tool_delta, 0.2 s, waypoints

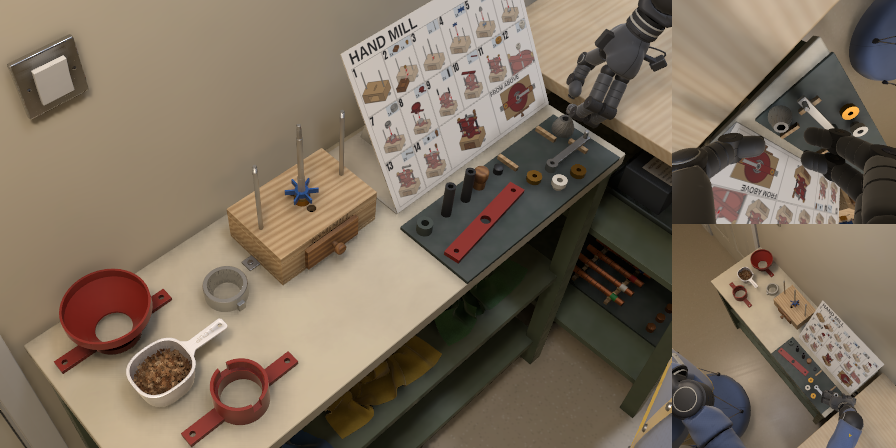R 442 1023 1112, -43 90 -7, -7 -10 -99, 42, tips 0 -33 159, 15 32 160, -15 31 160. Base. Camera 1095, 0 78 63, 100 0 0

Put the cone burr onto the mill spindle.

R499500502485504471500t500500500i500500500m500500500 B500500500
